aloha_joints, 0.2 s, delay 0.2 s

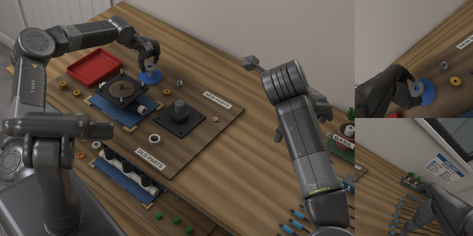R joints 117 27 -76 86 -103 96 -124, 543 -99 331, 0 0 -100, 100 0 0, 96, tips 15 -12 123, 21 106 124, 4 106 125, -13 107 122, -28 104 102. L joints -57 123 36 64 111 -36 9, 598 535 71, 0 0 -100, -99 -17 0, 27, tips 15 -16 125, 15 -73 125, 6 -44 67, -10 -41 59, -21 -40 54. Torso joints 256. Base. Camera -89 -452 1061, 44 53 -72, 77 -64 0
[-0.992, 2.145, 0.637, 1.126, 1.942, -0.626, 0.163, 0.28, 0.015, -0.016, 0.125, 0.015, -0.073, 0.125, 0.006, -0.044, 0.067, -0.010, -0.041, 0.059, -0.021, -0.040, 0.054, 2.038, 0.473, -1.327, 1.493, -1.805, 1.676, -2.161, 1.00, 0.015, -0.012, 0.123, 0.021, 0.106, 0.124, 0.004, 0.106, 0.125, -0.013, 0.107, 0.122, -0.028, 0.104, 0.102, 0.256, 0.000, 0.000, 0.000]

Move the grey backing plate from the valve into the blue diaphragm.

[-1.064, 2.151, 0.649, 1.102, 1.958, -0.573, 0.148, 0.13, 0.015, -0.022, 0.124, 0.015, -0.068, 0.125, 0.006, -0.044, 0.067, -0.010, -0.041, 0.060, -0.021, -0.040, 0.055, 2.038, 0.473, -1.327, 1.493, -1.805, 1.676, -2.161, 1.00, 0.015, -0.012, 0.123, 0.021, 0.106, 0.124, 0.004, 0.106, 0.125, -0.013, 0.107, 0.122, -0.028, 0.104, 0.102, 0.256, 0.000, 0.000, 0.000]
